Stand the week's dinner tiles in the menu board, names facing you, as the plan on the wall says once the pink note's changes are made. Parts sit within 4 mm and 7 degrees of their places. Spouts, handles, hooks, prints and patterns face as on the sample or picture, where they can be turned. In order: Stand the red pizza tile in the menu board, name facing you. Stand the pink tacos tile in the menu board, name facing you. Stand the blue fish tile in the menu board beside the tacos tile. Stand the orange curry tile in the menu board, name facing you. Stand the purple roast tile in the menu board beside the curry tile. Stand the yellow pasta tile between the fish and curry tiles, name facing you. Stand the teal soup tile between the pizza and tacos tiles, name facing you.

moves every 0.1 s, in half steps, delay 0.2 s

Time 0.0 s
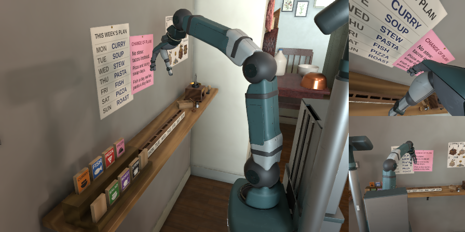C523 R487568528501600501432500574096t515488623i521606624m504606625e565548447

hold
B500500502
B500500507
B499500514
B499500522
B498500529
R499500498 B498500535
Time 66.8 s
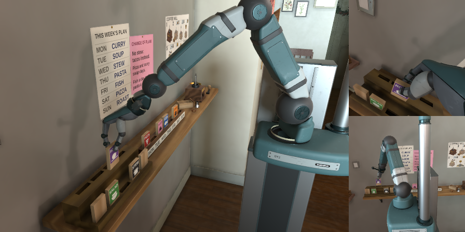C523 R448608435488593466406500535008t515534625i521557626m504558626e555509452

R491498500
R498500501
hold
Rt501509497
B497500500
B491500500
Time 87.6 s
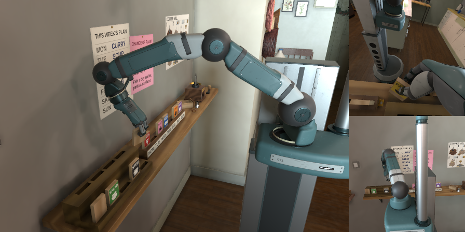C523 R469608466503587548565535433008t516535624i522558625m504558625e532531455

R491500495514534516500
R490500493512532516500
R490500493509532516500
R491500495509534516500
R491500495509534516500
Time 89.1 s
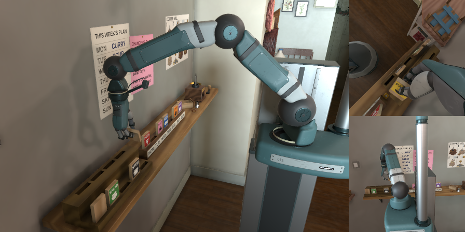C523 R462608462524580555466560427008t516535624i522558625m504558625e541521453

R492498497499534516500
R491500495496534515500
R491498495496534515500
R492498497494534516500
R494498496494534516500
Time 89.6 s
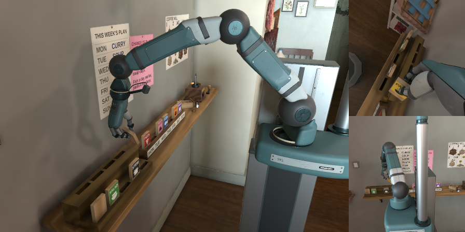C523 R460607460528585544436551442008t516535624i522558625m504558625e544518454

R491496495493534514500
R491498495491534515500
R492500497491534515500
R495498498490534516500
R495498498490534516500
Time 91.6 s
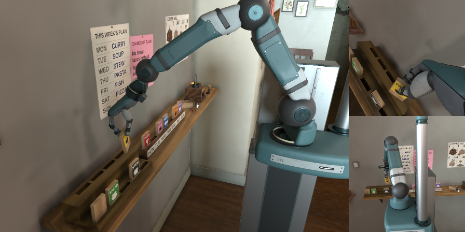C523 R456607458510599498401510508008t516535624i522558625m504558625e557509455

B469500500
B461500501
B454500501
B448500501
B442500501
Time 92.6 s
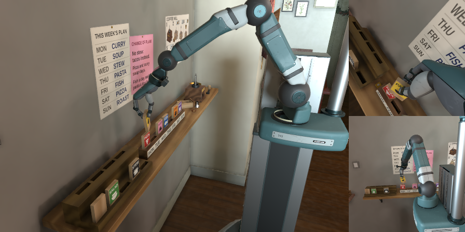C523 R474607506510599498401510508008t516535624i522558625m504558625e575509504

B431500501
B433500501
B436500501
R500500500 B441500501
B446500500
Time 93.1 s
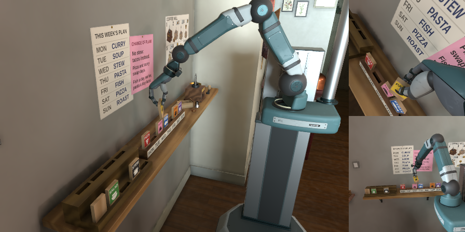C523 R487607541510599498401510508008t516535624i522558625m504558625e587509538

B453500500
B460500500
B468500501
B476500501
B485500500
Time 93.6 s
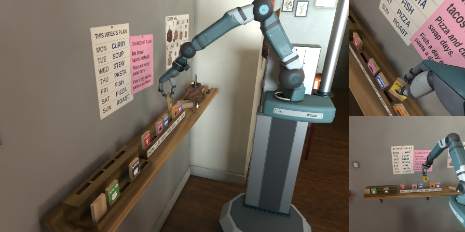C523 R495607564510599498401510508008t516535624i522558625m504558625e595509561

hold
hold
hold
R499502498494510505500t500507498i499496499m501497499 B499500500
R500502496487520510500
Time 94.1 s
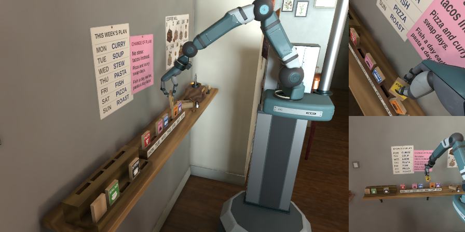C523 R496607566510599498401510508008t516535624i522558625m504558625e597509564

R499504494486524513500t500506498m501498499
R499506494485522511500i500496499
R498508496487520510500t500505499i500497499
R499510498489516509500
R501512497490514507500
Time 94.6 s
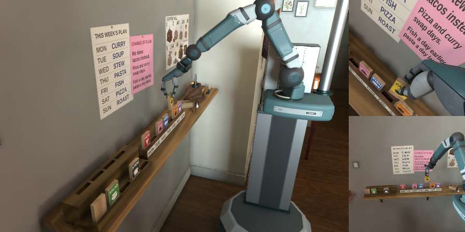C523 R496609565499599485403503526008t515535624i521559626m505559625e598508565

R500518496492510506500
R498540496
R499560498
R500564500500500500500
R500554500
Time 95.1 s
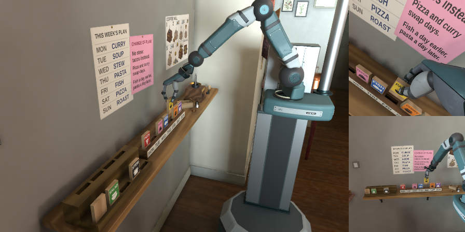C523 R495617564493598480406500533008t515535625i521559625m505559625e595510565

R500530500
hold
R503500501
hold
hold
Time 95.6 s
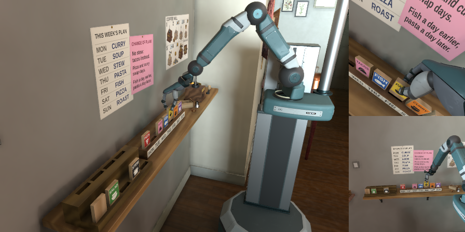C523 R495625564493598480406500533008t515535625i521559625m505559625e591513565

R498502501499500498500
R498504501
R500510500
R502514499
R503516501
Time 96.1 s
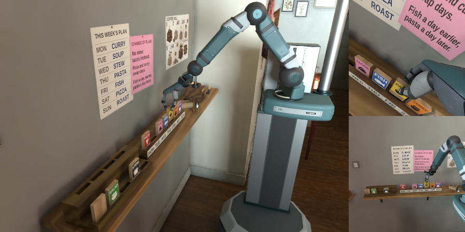C523 R495626564494598480406501533008t515535625i521559625m505559625e590513565

R501518502500500500500
R501518502
R501516502
hold
Rt501505498m499499500
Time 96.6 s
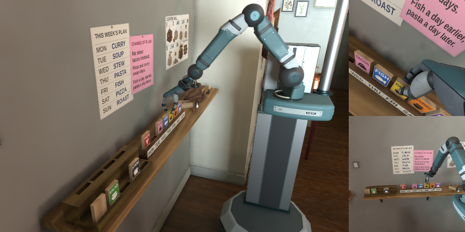C523 R496631564494598480406501533008t515535625i521559625m505559625e587515565

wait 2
Rt500503500i500499500m500499500
Rt500500501i500499500m501500500
Rt500498500i500502500m501502499
Rt500496500i500504500m501504500
Rt500494500i500507500m500506500
Rt500495500i500505500m500504500
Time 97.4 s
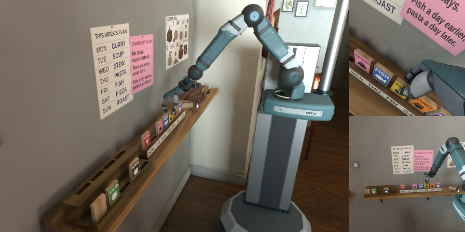C523 R496631564494598480406501533014t515532625i521561626m505562625e587515565

hold
hold
hold
Ri500499500
R500490500
R500470500
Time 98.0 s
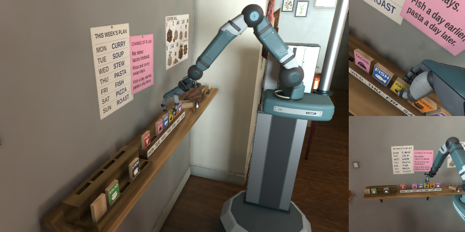C523 R496631564494598480406501533021t515528625i521565626m505564625e587515565

R506452508500502500500
R514444525500506500500
R522454547503504497500
R532472569509500491500
R533486571515492484500
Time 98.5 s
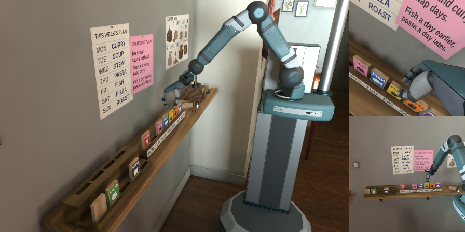C523 R497620568494598480406501535021t515528625i521564626m505565625e595510566

R525492559518482481500
R515496537518474481500
R505498515516470482500
R499500503516468482500
R497500499514468483500
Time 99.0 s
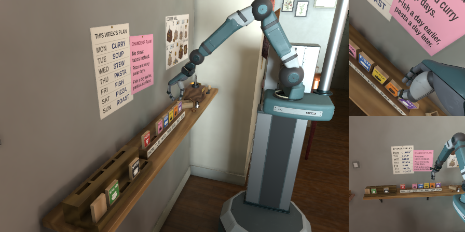C523 R504618582510599495403511522021t515528625i521564626m505565625e597509570

R497500497512468483500
R497500497512468483500
R497500497510466484500
R498502496510466484500
R498500496510466484500
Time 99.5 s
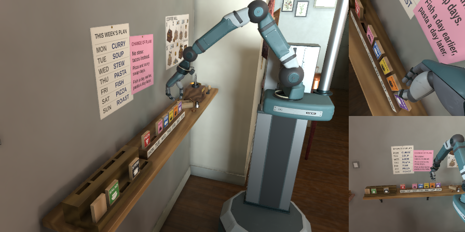C523 R504617583524596512403525495021t515528625i521564626m505565625e592512570

R498500496508466483500
R498502496508466483500
R500502496507466486500
R500502496507466486500
R501500497506466484500
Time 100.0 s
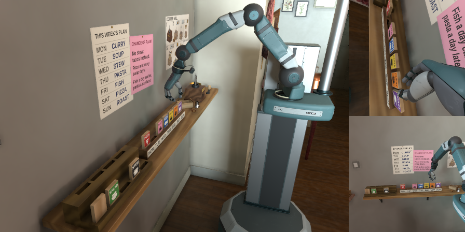C523 R504618582532590530416542465021t515528625i521564626m505565625e587516569

R499500498504466485500
R499500498504464485500
R501502497504464485500
R501502497502466486500
R501502497502466486500
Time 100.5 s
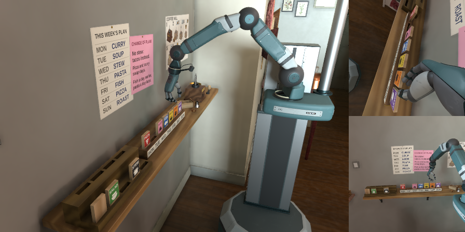C523 R504618582532584544436553445021t515528625i521564626m505565625e582520569

R499500498500466487500
R502500499500464485500
R502500499500464485500
R502500499498466486500
R501500497498466486500
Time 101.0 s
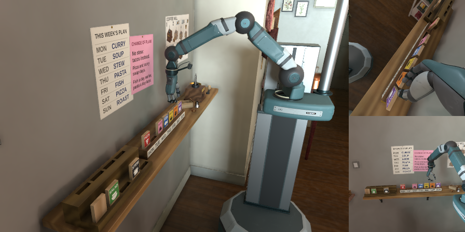C523 R504618582526580555468560427021t515528625i521564626m505565625e578524568

R501500497496464486500
R502500499496464486500
R503500501493466485500
R502500499493466485500
R500500500493466485500
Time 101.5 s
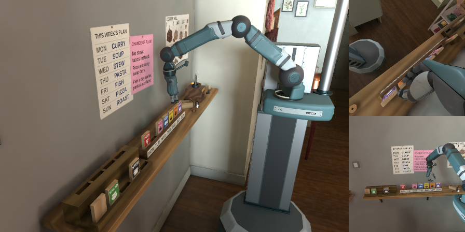C523 R504618582517579559502560420021t515528625i521564626m505565625e574528568

R502500499491466486500
R503500501491466486500
R503498501489466485500
R500498500489466485500
R500500500487468486500
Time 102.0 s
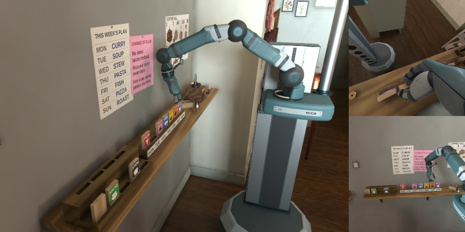C523 R504618582509582556535551421021t515528625i521564626m505565625e571533568

R500500500487468486500
R501498502487468486500
R503500501487472486500
R502500499489476490500
R500500500492484493500
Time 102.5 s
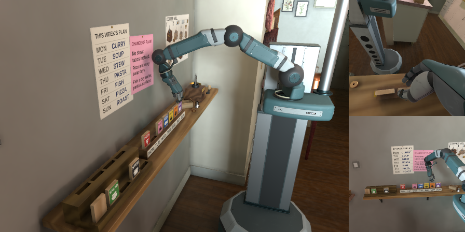C523 R504617583504587549561537430021t515528625i521564626m505565625e567539568

hold
hold
R501500497500500500500
hold
B502500500
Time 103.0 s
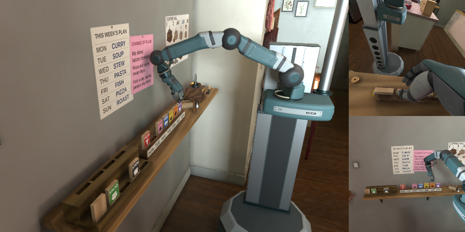C523 R504618582503589545569530434021t515528625i521564626m505565625e566541568

B506500500
B512500500
R499500498 B518500500
B524500500
B530500500
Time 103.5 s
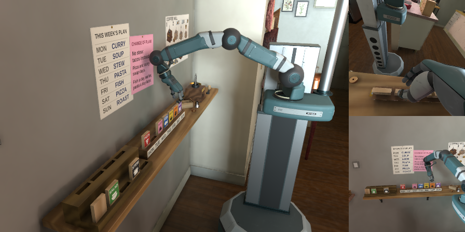C523 R503618578503589545569530434021t515528625i521564626m505565625e565541564

B536500500
B542500499
B547500499
B551500499
B555500500
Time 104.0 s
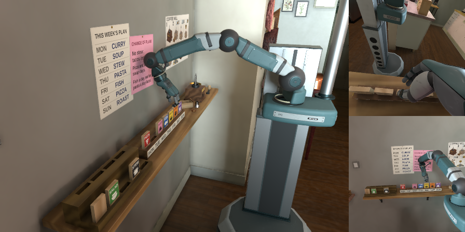C523 R497618562503589545569530434021t515528625i521564626m505565625e558541545

B559500500
B564500500
B567500499
B569500499
B571500499
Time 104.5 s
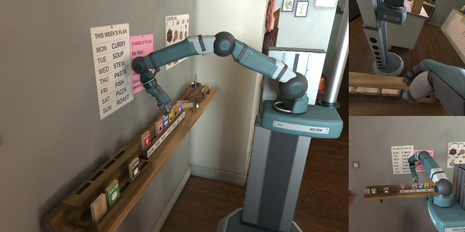C523 R485618529503589545569530434021t515528625i521564626m505565625e547541514

B572500499
B573500499
B574500499
B574500500
B574500500
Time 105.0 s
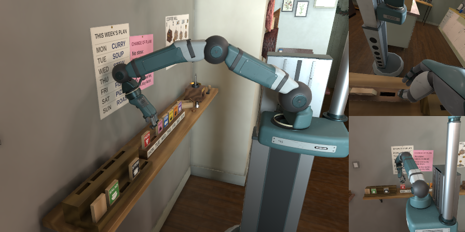C523 R472618492504589545569530434021t515528625i521564626m505565625e533541478

B573500499
B571500499
B568500499
B566500500
B563500500
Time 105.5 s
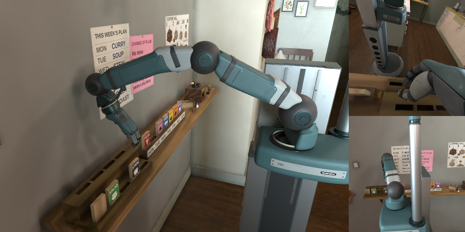C523 R458618456504589545569530434021t515528625i521564626m505565625e520541442

B560500500
B555500499
B551500499
B546500499
B541500500
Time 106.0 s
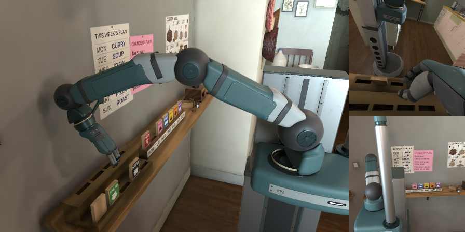C523 R448618429504589545568530434021t515528625i521564626m505565625e509541412

B535500500
B529500500
B524500500
B518500500
B511500500
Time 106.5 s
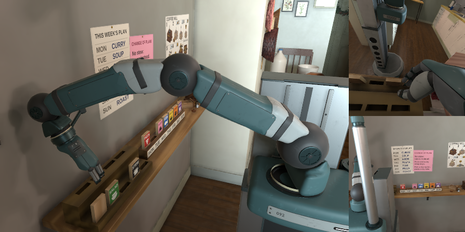C523 R442618411504589545568530434021t515528625i521564626m505565625e503541395

B505500500
hold
hold
hold
R505504496496490495500
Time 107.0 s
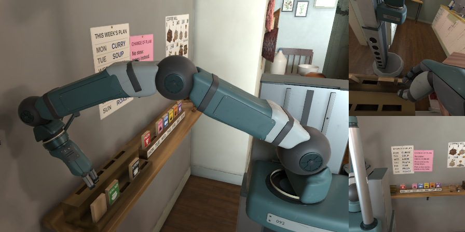C523 R440618407504589545568530434021t515528625i521564626m505565625e502541393

R510510493490480492500
R511512491486476489500
R511512491486476489500
R511512491486478489500
R512512492486478489500
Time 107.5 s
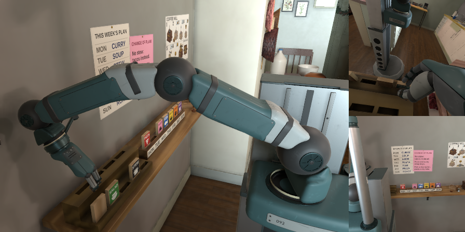C523 R442620406504592538579521442021t515528625i521564626m505565625e501543392

R510512493484478490500
R509512491484478490500
R507514492484478490500
R508518494485480491500
R506530495490488493500
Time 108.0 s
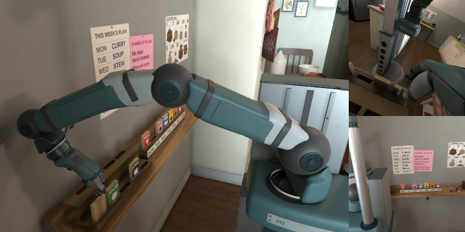C523 R445623403506596526591505458021t515528625i521564626m505565625e499546392

R505540496497496497500t500502500i500499500
R501544497t500506499i500496499m500499500
R500538500t500506500i500495500m499496500
R502524499t500505500i500495500m499495500
R500510500t500504500i500496500m500495500
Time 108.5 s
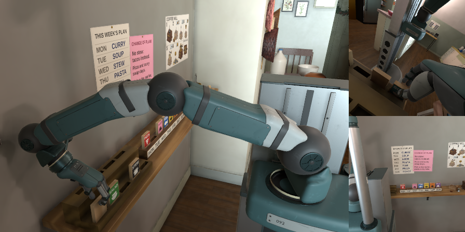C523 R446632402508597521594500465017t515531624i521562625m505564625e497551391

R500502500t500505500i500495500m500495500
Rt499500500i500499500m500495500
Rt500503499i500498499m500500499
Rt500508497i500496498m500499499
Rt501510497
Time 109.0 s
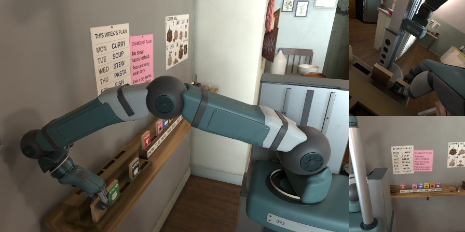C523 R446635402508597521594500465009t515534625i521558626m504558626e497552391

Ri499495498m500498499
R500496500m500497499
R500482500
R500466500
R500448500
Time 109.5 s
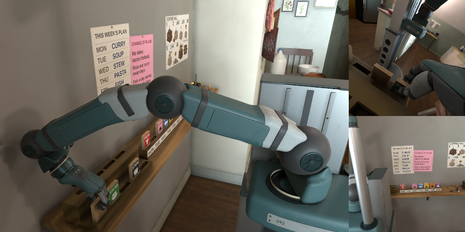C523 R446634402508597521594500465008t515535624i521558625m504559625e497551391

R502434499
R502420499506506504500
R501414497511512506500
R501428497516520510500
R500450496521526512500
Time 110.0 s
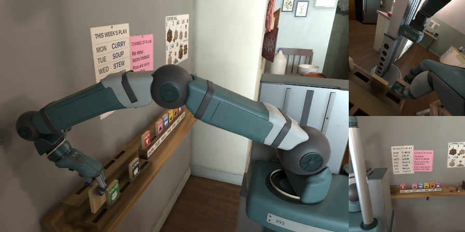C523 R446615402506597524592504461008t515535624i521558625m504559625e501541391

R497474495522528514500
R494492492520528515500
R492500493520530515500
R492500493517530514500
R492500493517530514500
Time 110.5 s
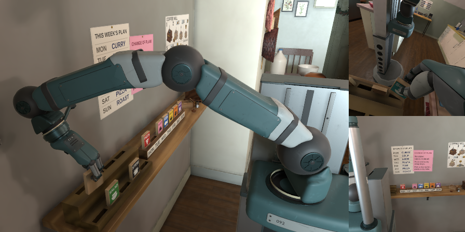C523 R445608401503591541577525441008t515535624i521558625m504559625e506534389

R492500493516532515500
R490500493516532517500
R490500493514532516500
R490500493514532516500
R490500493512532516500
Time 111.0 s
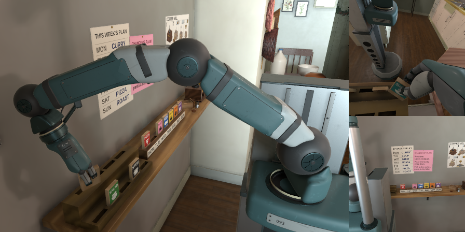C523 R443608399504585553555542428008t515535624i521558625m504559625e508530388

R491500495509532516500
R491500495509534516500
R491500495509534516500
R490500493508534516500
R490498493507534515500
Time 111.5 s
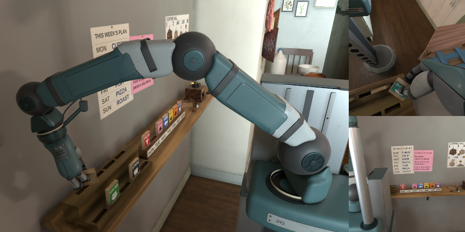C523 R441608397510580559524556421008t515535624i521558625m504559625e511527387

R491498495505534515500
R491500495505534515500
R491500495503534516500
R491498495502534514500
R491498495502536514500
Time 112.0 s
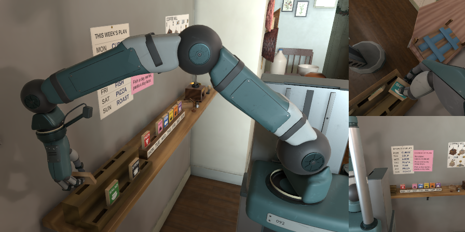C523 R438608396518579559490561422008t515535624i521558625m504559625e514524387

R491498495500536515500
R491498495500534515500
R491498495499534516500
R491498495499534516500
R491498495496534515500
